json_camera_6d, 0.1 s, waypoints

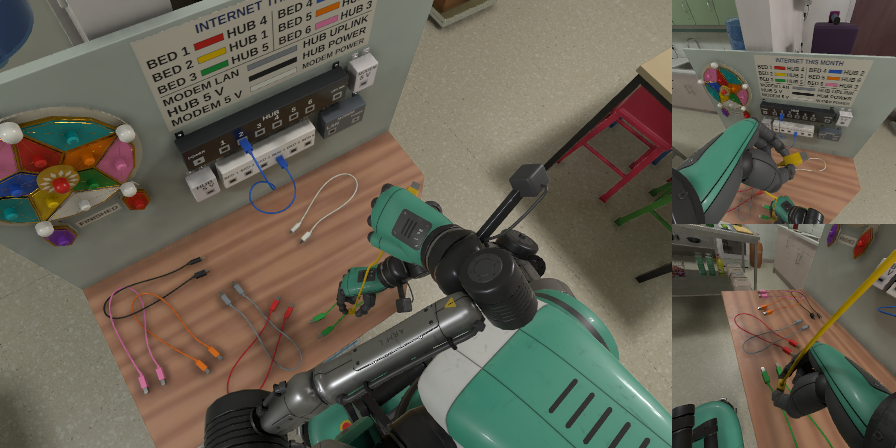R 36 200 994, -12 71 69, -98 -19 2, 7, tips 15 31 124, 16 61 126, 6 43 74, -10 40 66, -22 39 60. L 97 -29 590, 18 -14 97, 89 45 -10, 3, tips 16 -34 124, 16 -60 125, 6 -45 63, -10 -43 55, -22 -42 51. Base. Camera 1099, 9 -39 -92
{"right": {"position": [0.036, 0.200, 0.994], "rotation": [-0.143, 0.676, -0.723, -0.982, -0.186, 0.021], "gripper": 0.007, "thumb": [0.015, 0.031, 0.124], "index": [0.016, 0.061, 0.126], "middle": [0.006, 0.043, 0.074], "ring": [-0.010, 0.040, 0.066], "little": [-0.022, 0.039, 0.060]}, "left": {"position": [0.097, -0.029, 0.590], "rotation": [0.428, -0.880, -0.208, 0.886, 0.454, -0.096], "gripper": 0.003, "thumb": [0.016, -0.034, 0.124], "index": [0.016, -0.060, 0.125], "middle": [0.006, -0.045, 0.063], "ring": [-0.010, -0.043, 0.055], "little": [-0.022, -0.042, 0.051]}, "base": [0.000, 0.000, 0.000]}

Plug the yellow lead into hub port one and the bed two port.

{"right": {"position": [0.036, 0.200, 0.994], "rotation": [-0.139, 0.676, -0.723, -0.983, -0.181, 0.020], "gripper": 0.000, "thumb": [0.015, 0.034, 0.124], "index": [0.017, 0.055, 0.126], "middle": [0.006, 0.043, 0.073], "ring": [-0.010, 0.041, 0.065], "little": [-0.021, 0.039, 0.059]}, "left": {"position": [0.097, -0.029, 0.590], "rotation": [0.428, -0.880, -0.207, 0.886, 0.454, -0.096], "gripper": 0.000, "thumb": [0.016, -0.045, 0.120], "index": [0.018, -0.049, 0.121], "middle": [0.006, -0.045, 0.063], "ring": [-0.011, -0.042, 0.056], "little": [-0.021, -0.041, 0.052]}, "base": [0.000, 0.000, 0.000]}
